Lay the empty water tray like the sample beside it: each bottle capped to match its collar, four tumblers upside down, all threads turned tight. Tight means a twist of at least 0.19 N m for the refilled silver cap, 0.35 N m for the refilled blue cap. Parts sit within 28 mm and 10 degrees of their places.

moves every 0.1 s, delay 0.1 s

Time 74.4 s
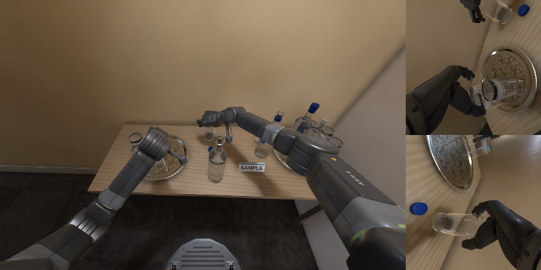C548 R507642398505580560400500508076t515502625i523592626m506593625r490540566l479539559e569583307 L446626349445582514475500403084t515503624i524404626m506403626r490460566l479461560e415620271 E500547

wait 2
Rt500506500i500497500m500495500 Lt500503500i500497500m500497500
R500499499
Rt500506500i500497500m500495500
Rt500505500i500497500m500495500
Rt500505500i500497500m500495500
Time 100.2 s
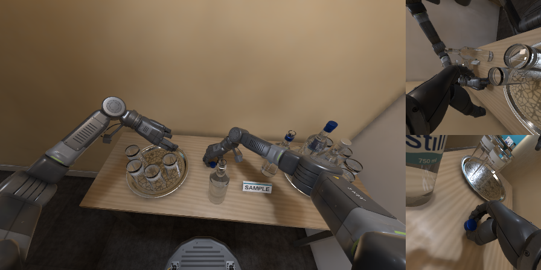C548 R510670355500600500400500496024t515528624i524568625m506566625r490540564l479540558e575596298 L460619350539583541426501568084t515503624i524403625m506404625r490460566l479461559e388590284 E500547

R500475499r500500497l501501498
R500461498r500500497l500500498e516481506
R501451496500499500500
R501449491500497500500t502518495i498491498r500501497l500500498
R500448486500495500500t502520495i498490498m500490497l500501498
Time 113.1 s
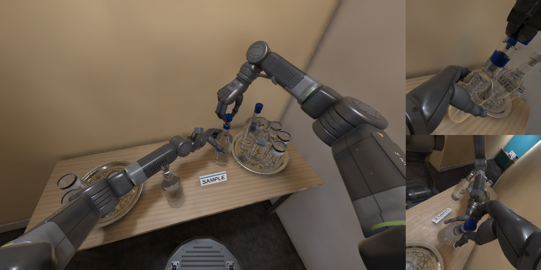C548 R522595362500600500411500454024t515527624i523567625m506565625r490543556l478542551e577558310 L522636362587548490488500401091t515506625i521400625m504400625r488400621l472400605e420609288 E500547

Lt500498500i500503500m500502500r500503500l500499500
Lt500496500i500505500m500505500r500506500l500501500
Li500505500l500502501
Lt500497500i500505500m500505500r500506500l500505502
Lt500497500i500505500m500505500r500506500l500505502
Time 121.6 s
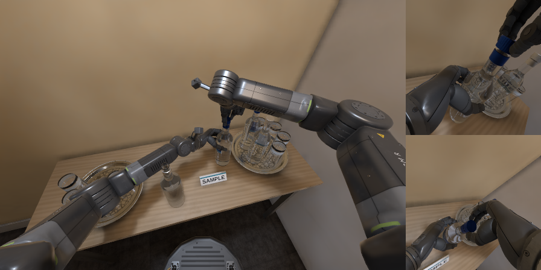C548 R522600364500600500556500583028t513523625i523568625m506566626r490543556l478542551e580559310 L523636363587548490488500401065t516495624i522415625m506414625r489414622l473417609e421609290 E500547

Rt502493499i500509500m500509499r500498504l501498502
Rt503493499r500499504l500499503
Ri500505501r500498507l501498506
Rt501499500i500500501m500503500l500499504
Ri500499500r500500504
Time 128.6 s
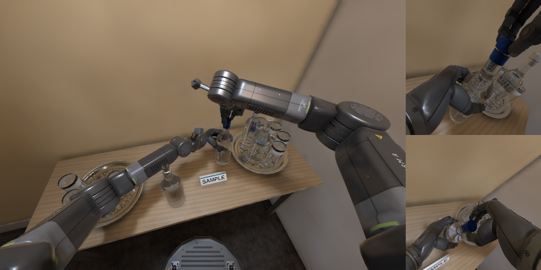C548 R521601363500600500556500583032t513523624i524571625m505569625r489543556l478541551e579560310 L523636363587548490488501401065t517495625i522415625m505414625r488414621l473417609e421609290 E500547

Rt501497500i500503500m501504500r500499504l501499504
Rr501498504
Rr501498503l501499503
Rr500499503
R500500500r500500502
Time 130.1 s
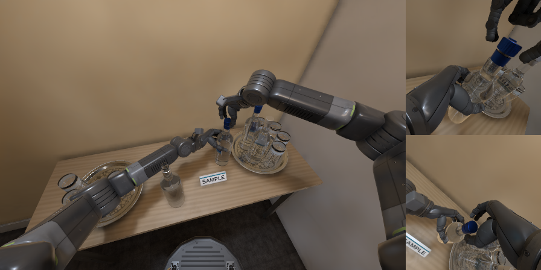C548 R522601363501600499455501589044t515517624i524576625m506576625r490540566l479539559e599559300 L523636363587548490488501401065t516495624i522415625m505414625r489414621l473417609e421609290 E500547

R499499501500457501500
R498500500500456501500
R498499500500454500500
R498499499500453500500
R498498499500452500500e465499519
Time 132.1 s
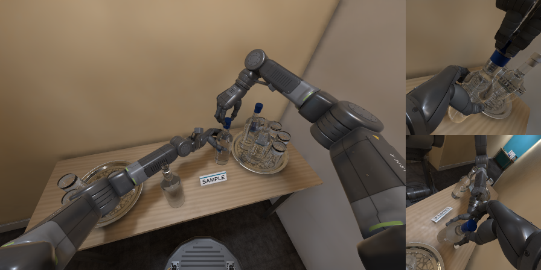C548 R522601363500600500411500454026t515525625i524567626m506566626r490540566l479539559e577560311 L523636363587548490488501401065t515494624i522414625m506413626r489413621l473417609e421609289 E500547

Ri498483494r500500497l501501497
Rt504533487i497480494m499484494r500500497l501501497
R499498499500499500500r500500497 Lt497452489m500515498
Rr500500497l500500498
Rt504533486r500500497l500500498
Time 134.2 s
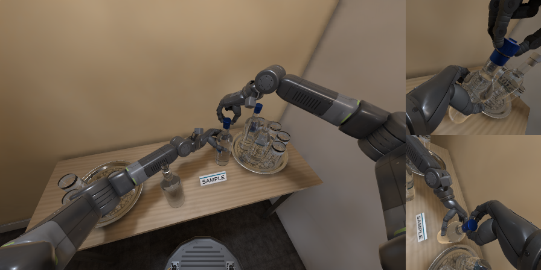C548 R522602363500600500419500559023t514528624i523566625m505566625r490543556l478542551e600559299 L523636363587548490488501401065t516494624i521414625m506414625r488414621l473417609e421609290 E500547

R498499500500544500500
R498498501500546500500
R499498501500548500500
R499498501500549500500
R499498501500547499500
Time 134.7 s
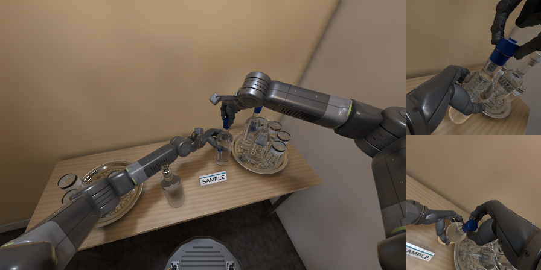C548 R522601363499600500489500599023t513528624i523566625m505566625r490543556l478542551e595558303 L523636363587548490488501401065t517495624i521414625m506414625r488414621l473417609e421609290 E500547

R499498500500541499500e468497516
R499498500500532499500 Lt496451488m499514498
R500498500499518499500t510534486i498483494
hold
R501497500500502500500t515534486m500483492
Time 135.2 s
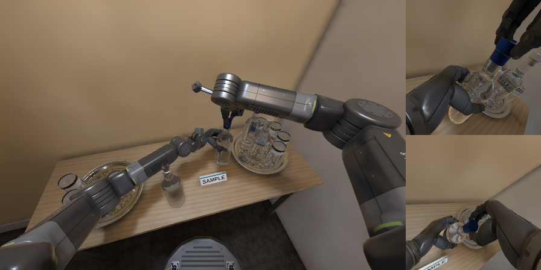C548 R522602363500600500549500587022t507528623i524564625m505567625r490543556l478542551e582558309 L523636363587548490488501401065t517495625i521415625m505414625r488414621l473417609e421609290 E500547

R500497500500501500500
Rt511525492i497489496m500488495
Rt503508499i499497499m499496499
Rt499500500i500501500m499500500 Lt495451488i499526496
Rt500499500i500501500m499501500
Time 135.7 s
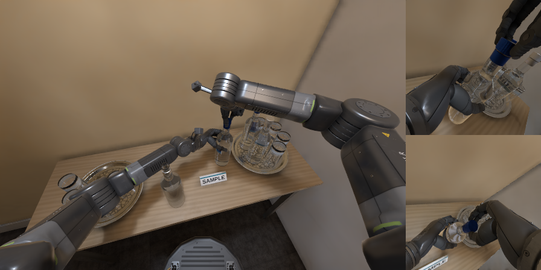C548 R522602363500600500550500587023t507527624i525564625m506567625r490543556l478542551e581558310 L523636363587548490488501401065t517495624i521415625m505414625r488414621l473417609e421609290 E500547

Rt500499499i500502500m500502500
R500499499t501499499i500502500m500503500
Rt502495500i500506500m500506500r500499502l500499501
Rt506489500i500511500m500511500r500498504l501498503
Rt506487501i499514500m500513500r500499503l500499503
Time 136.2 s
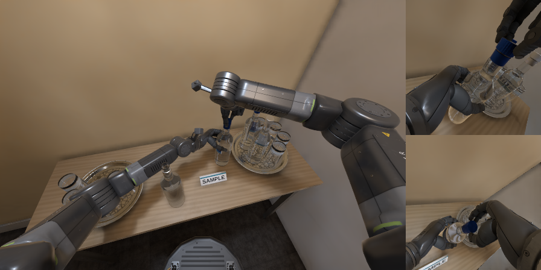C548 R522601363500600500551500586031t507523623i525568625m506571625r490543556l478542551e581558310 L523636363587548490488501401065t516495624i522415625m505414625r488414621l473417609e421609290 E500547

Rt505491501m501508500r500499506l500499505
R500500500t503496501r500499505l500499504
Rr500500504l500500503
Ri500501500r500500502l501500502
Rr500500502
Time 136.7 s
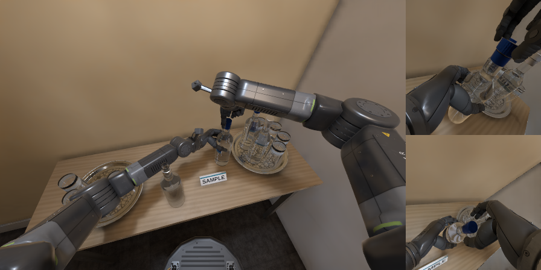C548 R522601363500600500551500586056t514511625i524582625m507582625r490541564l478539557e581558310 L523636363587548490488501401065t516495624i522415625m505414625r488414621l473417609e421609290 E500547

hold
Rl500499501
hold
R500498500l500500501 Lt494451488m501514499
R500494500
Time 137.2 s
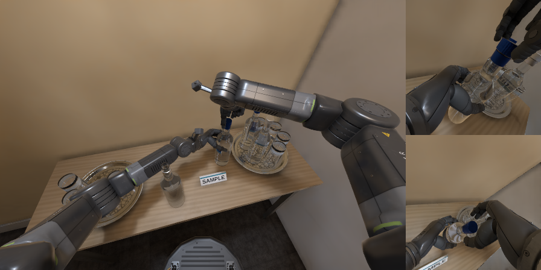C548 R522601363500600500551500586056t514511625i524582625m507582625r490540566l479539559e581558310 L523636363587548490488501401065t516495624i522415625m505414625r488414621l473417609e421609290 E500547

R499485500
R499477500
R499478500
R499484499
R499490499
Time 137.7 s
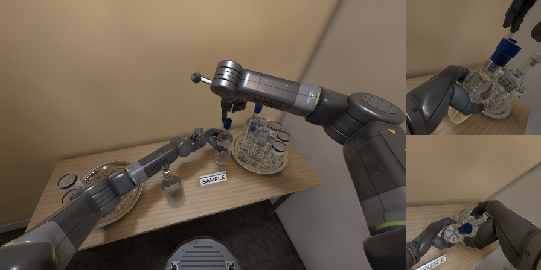C548 R522594363500600500551500586056t514511625i524582625m507582625r490541566l479539560e581554310 L523636363587548490488501401065t516495624i522414625m506414625r488414621l473417609e421609290 E500547

hold
hold
hold
hold
hold
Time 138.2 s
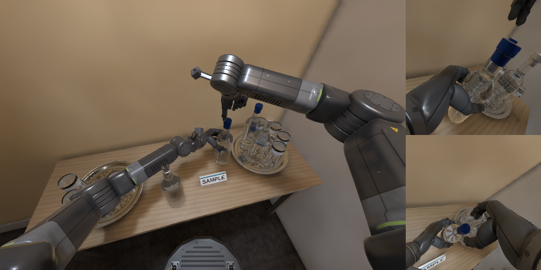C548 R522591363500600500551500586056t514511625i524582625m507582625r490541566l479539560e581553310 L523636363587548490488501401065t515494624i522414625m506414626r488414621l473417609e421609289 E500547

hold
R500499499
hold
hold
hold
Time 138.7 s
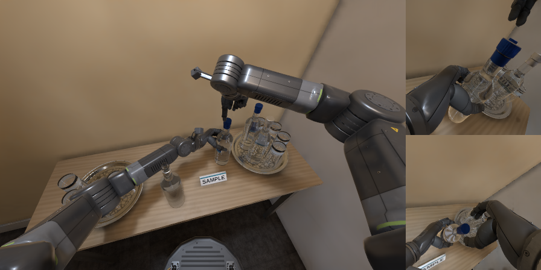C548 R522591363500600500551500586056t514511625i524582625m507582625r490541566l479539560e581553310 L523636363587548490488501401065t515494624i522414625m506414626r488414621l473417609e421609289 E500547

Rt501499500i500502501m500499500
Rt501494501i498508502m499486494
Rt500486500i494516500m498468476 Lt496452488m500515498r501508500
Rt500481499i494519498m499465459
Rt500483498i494514497m502478458
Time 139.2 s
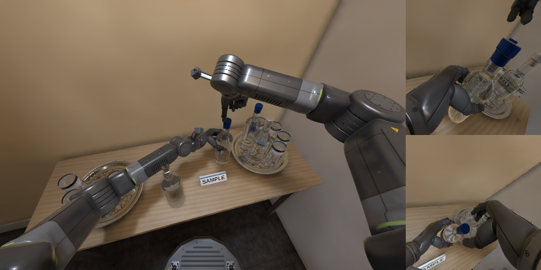C548 R522591363500600500551500586059t515505625i522591627m504565617r490541566l479539560e581553310 L523636363587548490488501401065t515494624i522414625m506413626r489414621l473417609e421609289 E500547

hold
Ri498502499m500499490
Rm500500497
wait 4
Lt497452489
hold
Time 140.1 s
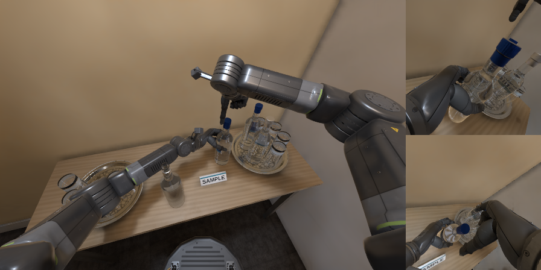C548 R522591363500600500551500586072t515488623i515605624m506544574r490541566l479539560e581553310 L523636363587548490488501401065t515494624i522414625m506413626r489413621l473417609e421609289 E500547

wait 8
Lt498452489r500508500
hold
hold
R500499498501499502500t500506502i500494502
R500498498502499506500t500512502i500487502
R501497497504498510500t500515501i500484501
R502496496506497514500t500511500i500488500
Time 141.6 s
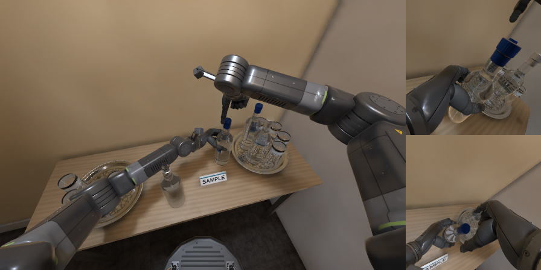C548 R522591363494600502550501587058t515496625i516595626m506544574r490541566l479539560e583554309 L523636363587548490488501401065t516494625i522414625m506414626r489414621l473417609e421609289 E500547

R503495495507496516500t500508499i500490499e529508485
R502495495507496517500t500510500i500489500
R502495495507496518500t500511500i500495500
R502496496506496518500t500505500i500495500
R501497496506496517500t500503500
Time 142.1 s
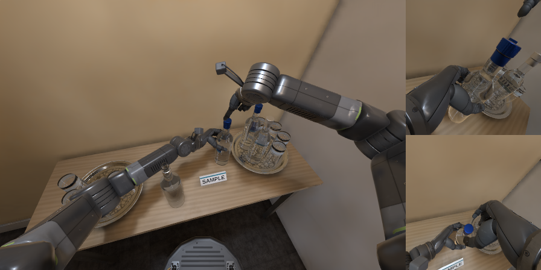C548 R522589361464592513542504590034t515513625i516580625m506544574r490541566l479539560e597559301 L523636363587548490488501401065t516494625i522414625m506414625r489414621l473417609e421609290 E500547

R501499497507496517500t500502500
R501502498507496518500t500503500i500496500
R502504499507496518500t501514498i501486498m500500497r500500498l500500498
R502506500507496517500t500502500i500498500m500500499r500500501l501500500
R501508501507496517500t500498500i499505500m500500501r500500501e516515477
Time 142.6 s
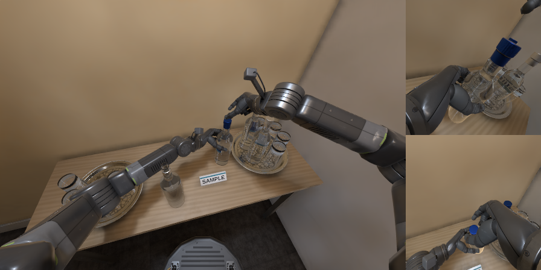C548 R522589361436574520534504594020t516521624i516570624m506544573r490541565l479539559e609569289 L522636363587548490488501401065t516494625i522414625m506414625r489414621l473417609e421609290 E500547

R500508502507496518500m500500502l500500501e513514478 Le498499501
R500508502507496518500
R500508502507496517500
R500508502506497515500
R500505501505498512500
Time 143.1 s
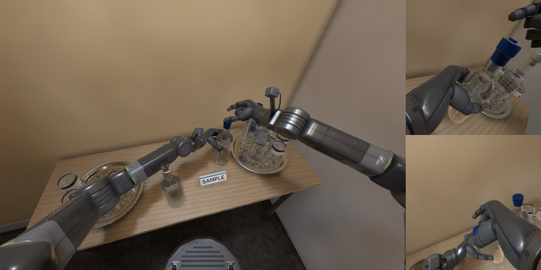C548 R522593362415547522526502597029t515516624i515578625m506544574r490541566l479539560e615577277 L522636363587548490488501401065t516494625i522414625m506414625r489414621l473417609e420609290 E500547

R499504500504498508500
R498506500
R497509500500500501500
R497514500
R497518500
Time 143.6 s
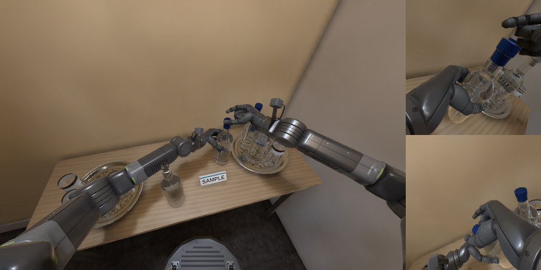C548 R521596362410537522524500597029t515516624i515578625m506544574r490541566l479539560e615583274 L522636363587548490488501401065t516494625i522414625m506414625r489414621l473417609e420609290 E500547

R497516500
R497512500
R498506500
hold
hold
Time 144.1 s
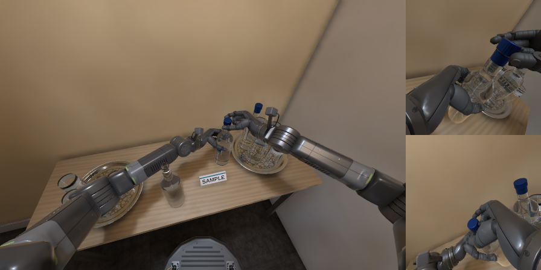C548 R521603363410537522524500597029t515516624i515578625m506544574r490541566l479539560e613587273 L522636363587548490488501401065t516494625i522414625m506414625r489414621l473417609e420609290 E500547

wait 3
R498499500
hold
hold
R499499500
hold
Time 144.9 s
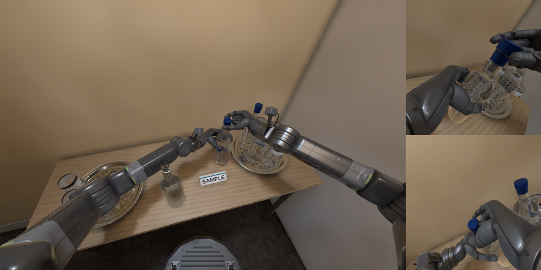C548 R521603363410538522524500597029t515516624i515578625m506544574r490541566l479539560e613587273 L523636363587548490488501401065t516494625i522414625m506414625r489414621l473417609e420609290 E500547

Rt500504500i500498500
R500499500t500506500i500495500 Lt498451488m499515498
hold
Rt500504500i500496500
R498500499t500504500i500496500
R497501500
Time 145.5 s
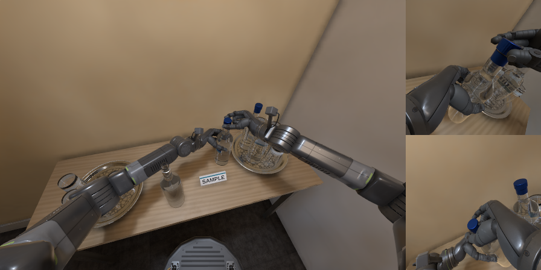C548 R521603363410538522524500597021t515522624i515573625m506544574r490541566l479539560e613587273 L523636363587548490488501401065t516494625i522414625m505414625r489414621l473417609e420609290 E500547

R495501500t500504500i500496500
R495500501t500504500i500496500
R495500501t500504500
R496501501t500504500i500496500
R497501500t500504500
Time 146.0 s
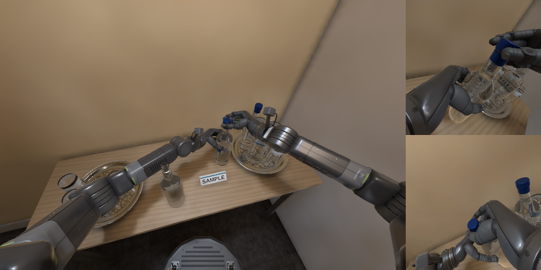C548 R520604363410538522524500597013t516527624i515568625m506543574r490541566l479539560e612588274 L522636363587548490488501401065t516494625i522414625m505414625r489414621l473417609e420609290 E500547

R497501500t500499500i500496500
Rt499498500i500496500
Rt499502499i499500500
R498500500500501500500t501520494i502484495m500500499r500500498l500500498
R498500500500505500500t504536485i506469485m500500497r500500497
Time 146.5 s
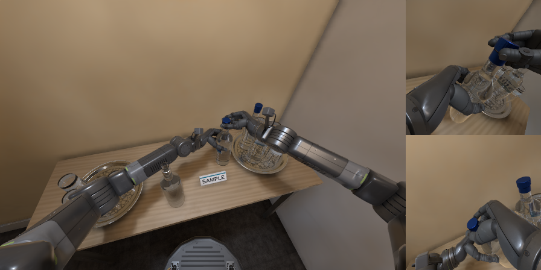C548 R519604363410538522524500597012t515527625i515565625m506543574r490541566l479539560e612589274 L522636363587548490488501401065t516494625i522415625m505414625r489414622l473417609e420609290 E500547

R498500500500511500500t506544476i509460476m500500497l501500497
R498500500500516500500t504539481i507465481m500500497r500500497e484529491
R499499500500518500500t505541477i507465479m500500497r500500497l501501497
R499498500500520500500i507466480m500500498
R499498500500520500500m500500498r500500497l500500498
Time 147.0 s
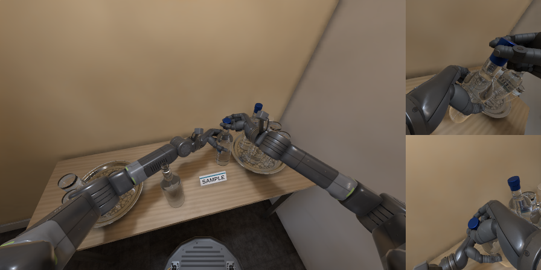C548 R519605364416538540543500590004t516533623i517559623m506546567r490540562l479539556e606600271 L523636363587548490488501401065t516494625i522414625m505414625r489414622l473417609e420608290 E500547

R499498500501520500500t504539479i506466480l500500498
R499498501501520500500r500500497l500500498
R499497500500518500500e471518503
R498497500500515499500t505539478i506470481m500498500r499501498l500501498
R498497500500509499500
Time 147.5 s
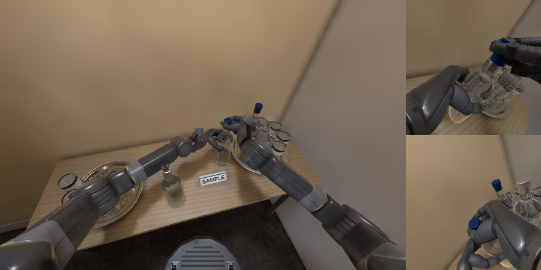C548 R520605365434537566571501570003t516534623i517556623m506548564r491540558l479540553e591613270 L523636363587548490487501401065t516495624i522414625m505414625r489414622l473417609e420608290 E500547

R499497499500504500500
Ri506470482r500501499l500501499
hold
R500497499500502499500
R499497499500505499500
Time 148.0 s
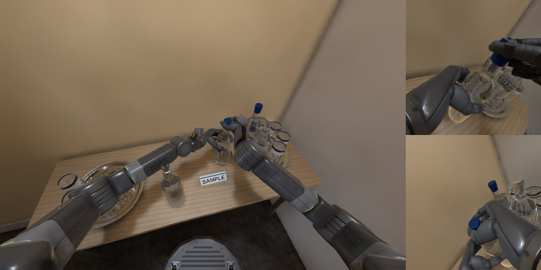C548 R520605365439537570576500565003t516534623i517556623m506548564r490542556l478542551e587615270 L523636363587548489487501401065t516495624i522414625m505414625r489414622l473417609e420608290 E500547

R499497499500508500500
R499497499500509500500
R499497499500509499500
hold
R500497498
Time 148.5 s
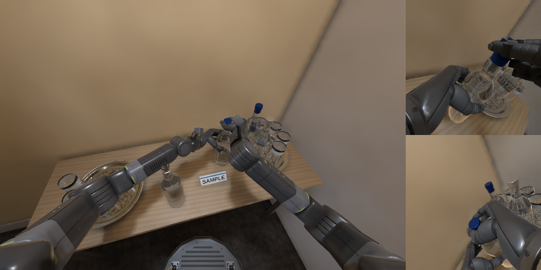C548 R520605365447537576582500557004t516533623i517555623m506548564r490542556l478542551e582618270 L523636363587548489487501401065t515494624i522414625m505414626r489414622l473417609e420608291 E500547

Ri505472483r500501499
hold
Rt504532485i504478488m500498500r500501500
R500497499500500500500t501511497i501492497m500499500r500500501
R500497499500498500500t500499500i499500500m500500501
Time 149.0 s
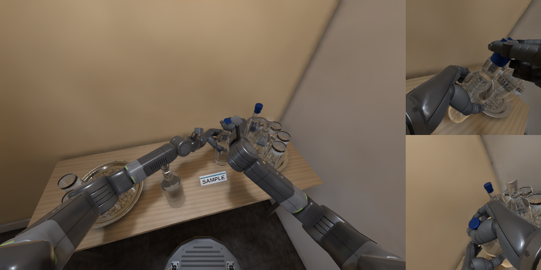C548 R520605365448537577583500556004t516533623i517555623m506548564r490543556l478542551e581618270 L523636363587548489487501401065t515494624i522414625m505414626r489413622l473417609e420608291 E500547

R501497498499493499500t500499500i500501500r500499500e515493501
R501498498499489499500t500499499i500501499
R501499498500489500500t501499499i501500499 Lt500451489m500515498r500507499
R501500498500491500500t500494500i500506500m500498502r500499502l500499501
R501500497499495499500t500487501i499516501m500499503l501497503
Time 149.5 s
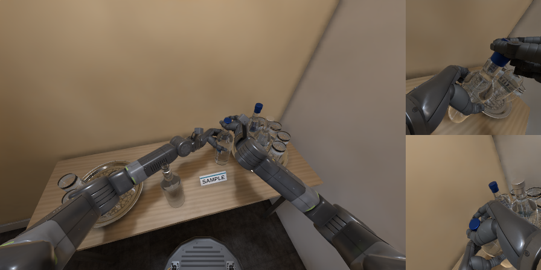C548 R520603365437537569574500567010t516530623i517560623m506548565r490542556l478542551e589615270 L523636363587548490488501401065t516494625i522414625m505413625r489414621l473417609e420608290 E500547

R502500496499498499500t499484501i498524501m500498504r500499506l501498505
R502499496t499489501i498518501m500499504r500499504
R502499497i499506501m500498504l500500502
R502498497m500498504r500500502l500500502
R503497496i500497500m500498503
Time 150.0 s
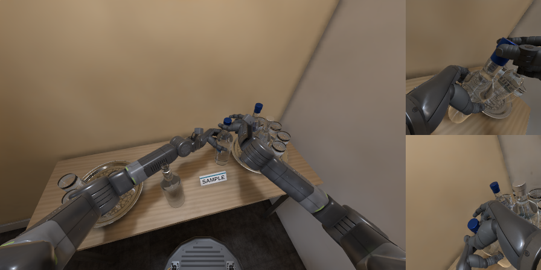C548 R521603364434537566571500571036t515514624i515583625m506546570r490540562l479539556e592613269 L522636363587548490488501401065t517494625i522414625m505413625r489413621l473417609e420609290 E500547

R507493492m500499502r500500502e511494497
R511488488r500500502l500500502
R515483484m500500501r500500502
R517483482r500500502
R514486486l501500501
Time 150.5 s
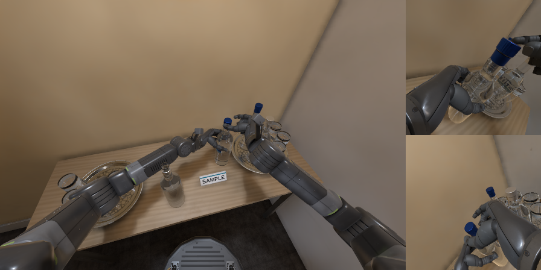C548 R526598358435538566571500571034t515513624i515580625m506544574r490540565l478539558e598610266 L523636363587548490488501401065t517494625i522414625m505413625r489414621l473417609e420609290 E500547

R508490492
R502495497 Lt497451488r500508500
hold
R499500500
hold
